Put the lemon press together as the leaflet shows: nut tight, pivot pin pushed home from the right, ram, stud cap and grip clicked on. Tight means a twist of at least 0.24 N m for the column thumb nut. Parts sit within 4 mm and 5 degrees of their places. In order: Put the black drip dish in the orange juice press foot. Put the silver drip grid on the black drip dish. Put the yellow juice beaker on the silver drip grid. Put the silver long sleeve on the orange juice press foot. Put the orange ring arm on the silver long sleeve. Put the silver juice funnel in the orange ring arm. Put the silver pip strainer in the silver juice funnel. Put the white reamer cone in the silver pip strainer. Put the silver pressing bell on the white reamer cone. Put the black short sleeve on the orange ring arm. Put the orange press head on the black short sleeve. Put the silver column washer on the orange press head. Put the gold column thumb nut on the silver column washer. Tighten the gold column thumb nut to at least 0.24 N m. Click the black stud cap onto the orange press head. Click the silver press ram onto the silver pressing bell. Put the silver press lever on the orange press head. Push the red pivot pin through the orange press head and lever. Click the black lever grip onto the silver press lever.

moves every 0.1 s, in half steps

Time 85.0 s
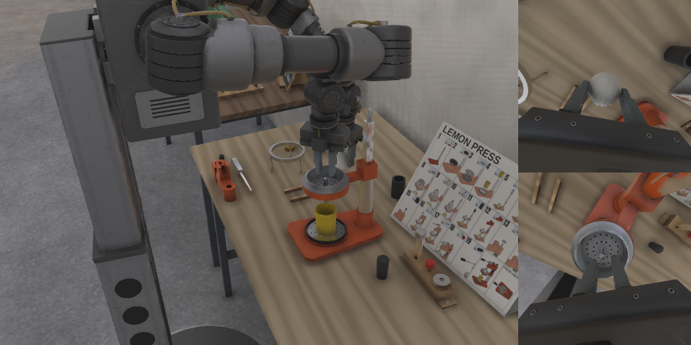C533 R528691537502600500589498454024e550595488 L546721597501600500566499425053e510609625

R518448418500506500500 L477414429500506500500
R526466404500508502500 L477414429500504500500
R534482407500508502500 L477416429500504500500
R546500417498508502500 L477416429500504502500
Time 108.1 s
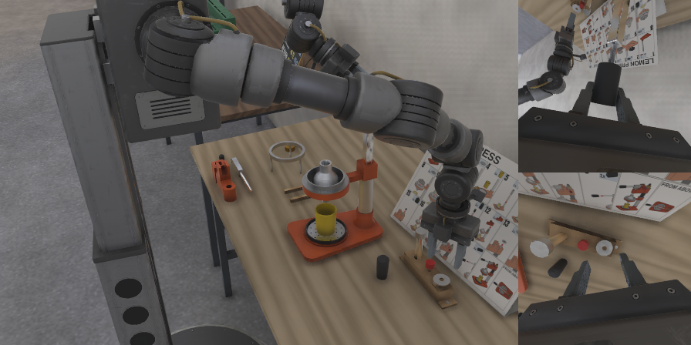C533 R589719483500600500575500433052e553609453 L558643547573557463545500589037e509581637

hold
L500512502e498506500
L500526502e497522505
L500540502502500500500e493544505
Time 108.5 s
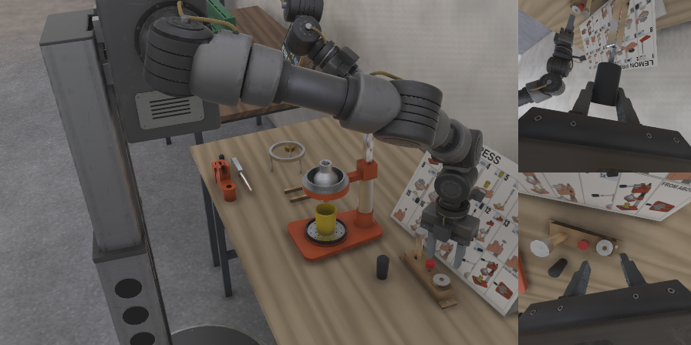C533 R589719483500600500575500434052e553609453 L558646547573557463545500589037e508583637

L500548502e489558506
L500544502
L498540500
L500552500
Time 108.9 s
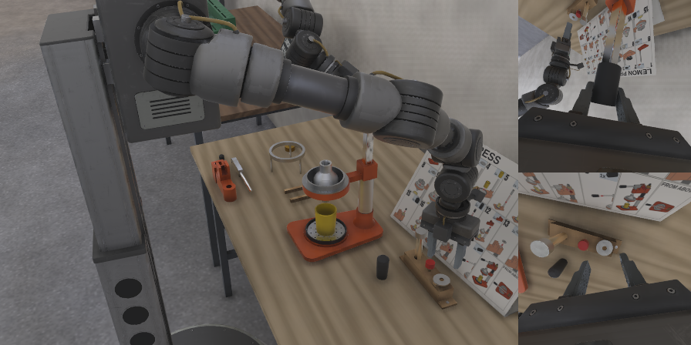C533 R589719483500600500575500433052e553609453 L558655548574557464545500589037e506593638

L498574500e480574500
L498584500e481574493
L498588500e482572489
L498582500e483566487
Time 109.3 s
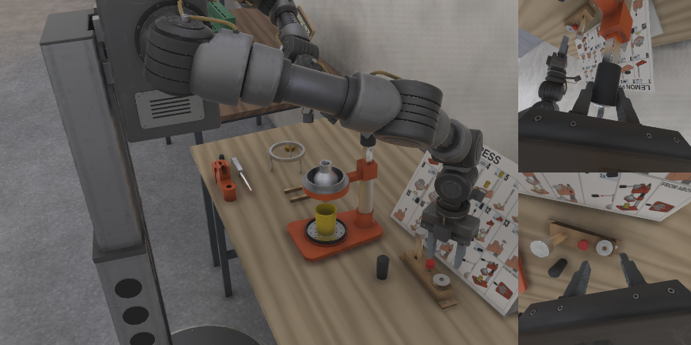C533 R589719483500600500575500434052e553609453 L558672548573557464545500589037e502609637

L498572500e485552486
L498550500e490534490
L498530500e495520493
L498512500e497510496
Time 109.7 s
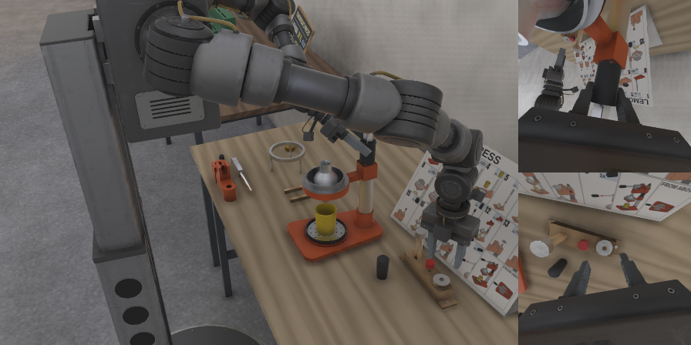C533 R589719483500600500575500434052e553609453 L558683548573557464545499589037e500617635

Le500500500
hold
hold
L498502502500500500519
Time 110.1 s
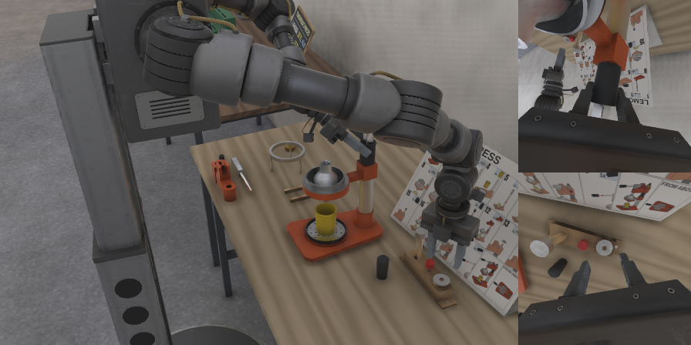C533 R589719483500600500575500434052e553609453 L558683548574557464545499589037e500617635

hold
hold
hold
hold
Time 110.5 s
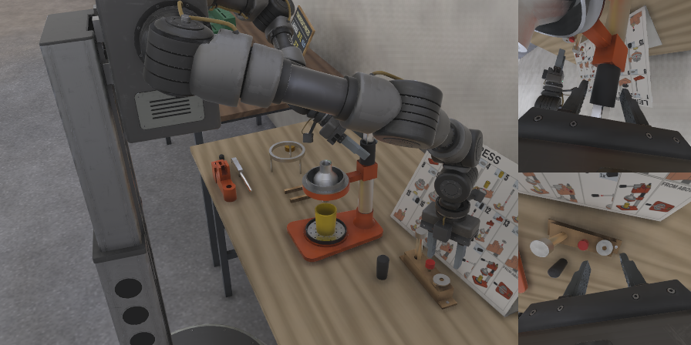C533 R589719483500600500575500433052e553609453 L558684548574557464545499589056e500617635

hold
hold
L492494501
L483486507
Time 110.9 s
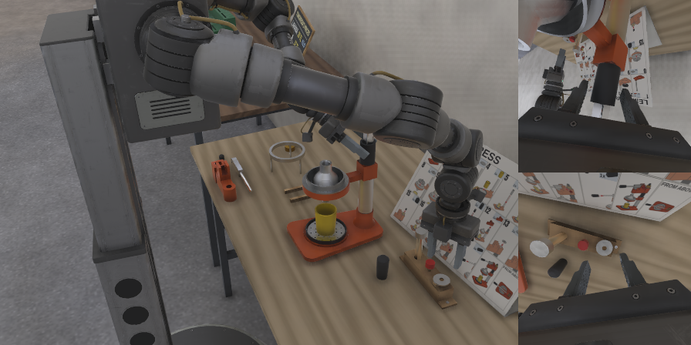C533 R589719483500600500575500433052e553609453 L557683548574557464545499589056e500617635

L468476516
L457470522500500502500
L442474530505502503500
L429484537509504506504e471478542
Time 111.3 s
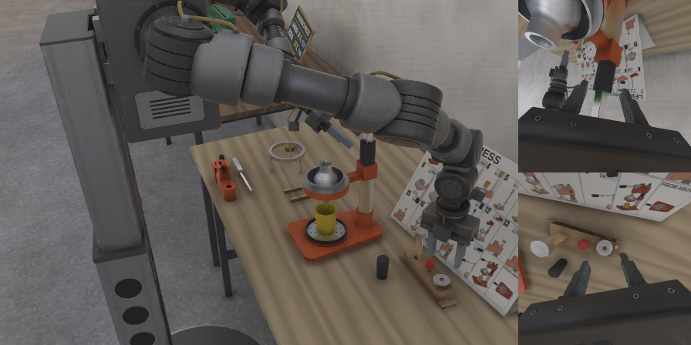C533 R589719483500600500575500433052e553609453 L547677553572559464545498589056e495615642

L419510545518508511500e472476539
L413532548523512514500
L409544551525516518500e458496536
L408544553526516520500
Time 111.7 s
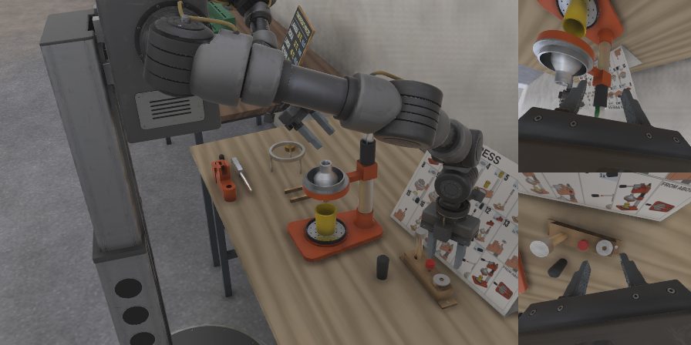C533 R589719483500600500575500433052e553609453 L529683564562572469554489584060e487612650

L410542553525516518500e459494532
L410544553525516518500e460498527
L408544553526518520500e464496525
L408542553524518520500e462498525
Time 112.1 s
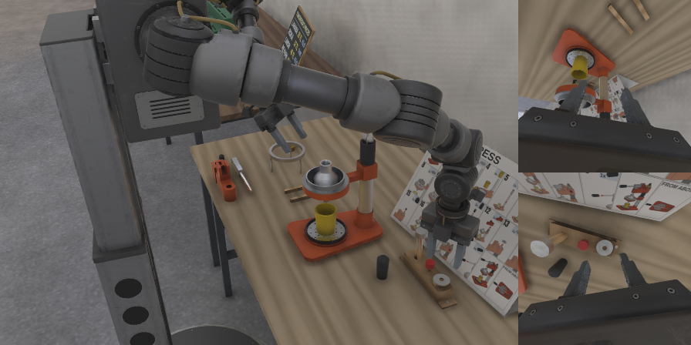C533 R589719483500600500575500434052e553609453 L509692575549584476566483573060e479611656

L408542553522520520500e461498521
L406544553522520522500e457506520
L408542553522520522500e463504519
L408540553520520521500e470500513
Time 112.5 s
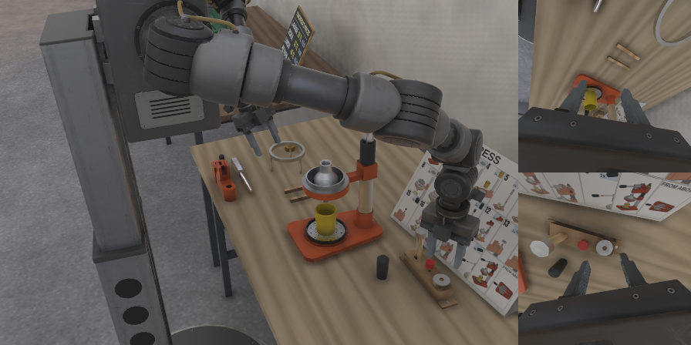C533 R589719483500600500575500433052e553609453 L490701586533593484578483560060e469612661

L408540553518520521500e464502514
L408540553518520523500e464506513
L408540553516522524500e459508509
L408540553516522524500e459510509
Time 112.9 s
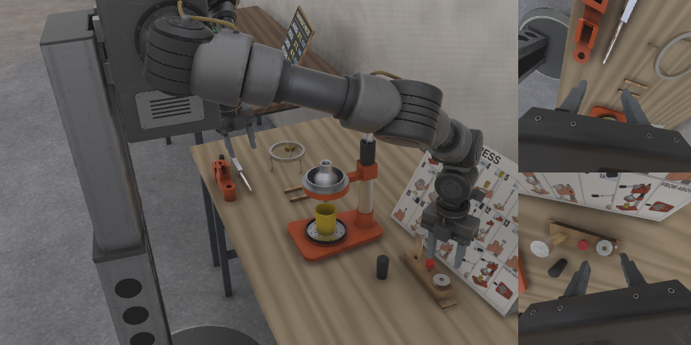C533 R589719483500600500575500433052e553609453 L471709597515599492588490546060e461613664

L411538550514520524500e467510506
L419534547514518522500e478508504
L441524535509514515500
L463514521506510509500
